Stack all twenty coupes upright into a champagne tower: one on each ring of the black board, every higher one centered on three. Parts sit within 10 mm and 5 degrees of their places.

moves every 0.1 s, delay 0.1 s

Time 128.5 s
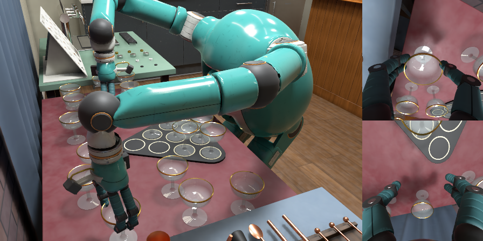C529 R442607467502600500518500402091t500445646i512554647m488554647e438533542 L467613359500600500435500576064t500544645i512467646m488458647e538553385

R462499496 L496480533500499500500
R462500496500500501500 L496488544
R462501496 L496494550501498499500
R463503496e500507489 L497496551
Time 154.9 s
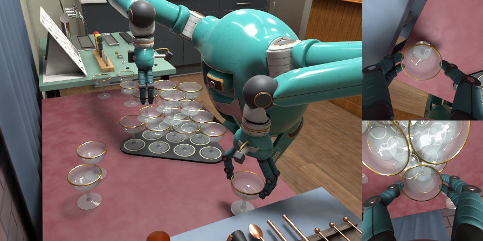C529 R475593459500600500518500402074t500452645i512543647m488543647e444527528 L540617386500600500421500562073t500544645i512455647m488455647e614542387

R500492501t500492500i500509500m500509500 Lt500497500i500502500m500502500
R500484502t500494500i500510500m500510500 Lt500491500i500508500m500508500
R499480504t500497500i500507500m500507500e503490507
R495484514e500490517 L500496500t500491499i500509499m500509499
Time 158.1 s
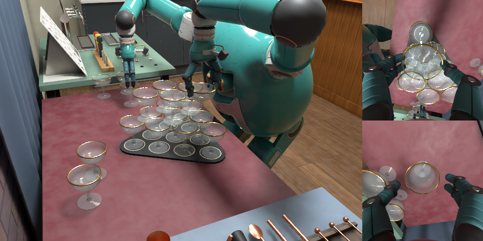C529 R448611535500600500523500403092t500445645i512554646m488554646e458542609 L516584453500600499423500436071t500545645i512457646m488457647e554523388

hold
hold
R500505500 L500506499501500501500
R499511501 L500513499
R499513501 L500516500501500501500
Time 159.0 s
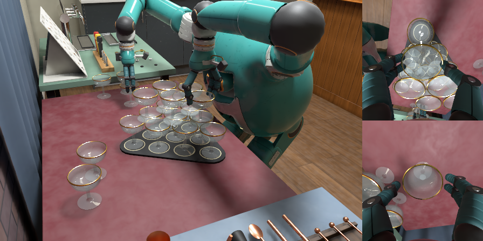C529 R448617536500600500523500403092t500445645i512554646m488554646e457542609 L515591453499600502424500436071t500545645i512457646m488457647e553526386

hold
R500500500
hold
Rt500509500i500495500m500495500 Lt500493500i500505500m500505500
R500501500t500516500i500487500m500488500 Lt500498500i500502500m500502500
Rm500488500 Lt500501500i500499500m500499500
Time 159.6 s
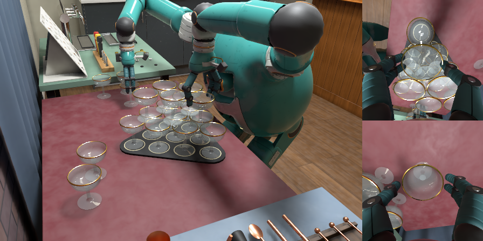C529 R448617536500600500523500403089t500447645i512553646m488553646e457542609 L515592453499600502424500436071t500545645i512457646m488457647e553527386

Rt500507500i500489500m500489500 Lt500502500i500498500m500498500
Rt500495500i500500501m500501500 Lt500503500i500497500m500497500
Rt500499500i500498500m500499500 L500496500t500504500i500496500m500496500
Rt500505500i500497500m500497500 L500491500t500508500i500491500m500491500
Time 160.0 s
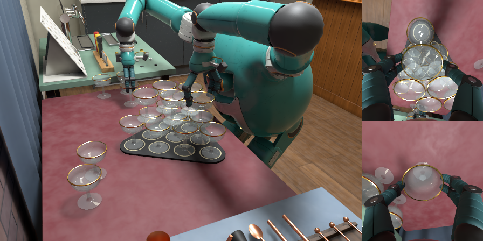C529 R448618536500600500523500403073t500454646i512544647m488544647e457542609 L515592453499600502424500436076t500548645i512455646m488455647e553527386

Rt500505500i500495500m500495500 L498484499
Rt500509500i500491500m500491500 L495479496t500504500
R500496500i500491499 L486483488
R500491500 L476491481e503502498
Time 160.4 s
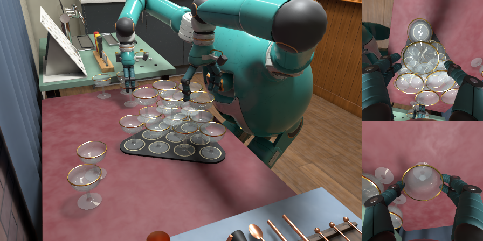C529 R448618536500600500523500403072t500454646i512543647m488543647e457542609 L514585452499600502423500436091t500555645i512447647m488447647e554525387

R501483498500499500500t500509499 L470497477
R503476495500497500500 L468500475
R509473487500493500500 L467502476
R515475478500489500500 L467504476
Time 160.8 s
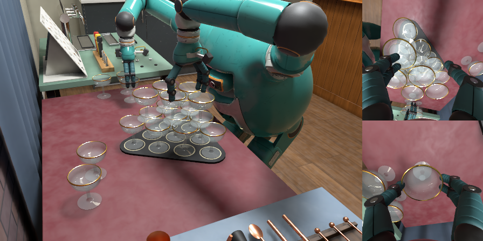C529 R448611535500600500525500403071t500454645i512542647m488543647e458542609 L503583443499600502424501436092t500555645i512446647m488446647e554527386

R519478472500486500500 L466505477
R520480471501484500500 L465505479e487504503
R522482471501482500500e481485468 L465505480
R523483472500482499500 L464504482
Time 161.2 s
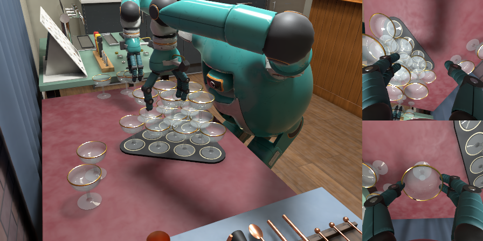C529 R457600522499600500546501411071t500454645i512542647m488543647e448537595 L486585432500600502424501436092t500555645i512446647m488446647e547531387

R524483473500482499500 L463505484499500500500
R525483473500482500500 L462505485
R527483475499482500500 L461506487499500501500
R529483477499482500500 L461506488
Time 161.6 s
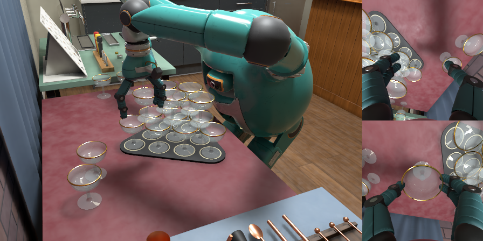C529 R466594512499600501566501425071t500454645i512542647m488543647e444532584 L472587426500600501423501436092t500555645i512446647m488446647e539533390

R531484479500482500500e496482465 L461508490
R532484480500482499500e499481464 L462511491
R533485482500482499500e501483464 L462514492499500500500
R534487484500482500500e503484464 L464518494
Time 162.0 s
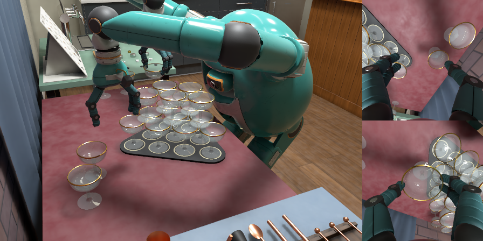C529 R482586502499600500586500448071t500454645i512542647m488543647e442523564 L453591421500600501423501436092t500555645i512446647m488446647e524538399

R535490485500482500500e505485463 L468524495499500501500
R535493485500482499500e506487463 L473527495
R531500487500483499500 L481529497
R524508491500483500500 L488527498
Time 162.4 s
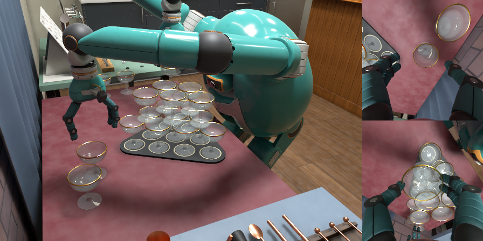C529 R497582496500600500596500473071t500454645i512542647m488543647e445517548 L440602419500600500424501436092t500555645i512446647m488446647e514546406

R514511495500486500500 L494521499
R506509498500490500500 L498513500
R501505500 L500506500
hold
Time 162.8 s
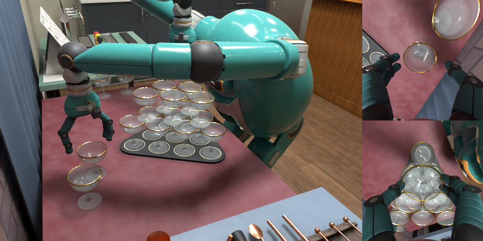C529 R502586494499600500600501491071t500454645i512542647m488543647e445518542 L438610418500600500423500436092t500555645i512446647m488446647e513549407

R500500500499500499500
hold
R500499500500500500500
hold
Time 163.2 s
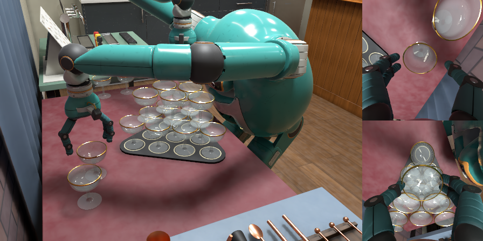C529 R502586494500600500600500492071t500454645i512542647m488543647e445518542 L438610418500600500423500436092t500555645i512446646m488446647e513550407

hold
hold
R499505500 L501506503
R499511500 L502511505
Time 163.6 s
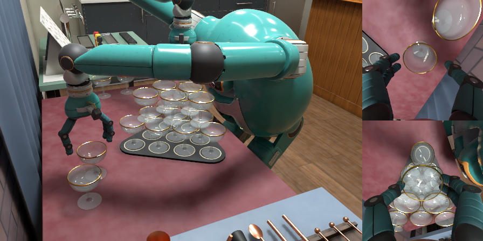C529 R502586494500600500600500492071t500454645i512542647m488543647e445518542 L438610418500600500424500436092t500555645i512446646m488446647e513550407

R499513499 L502514504
R499512498 L501512502
R499508498 L500509500
R500505500 L500506500
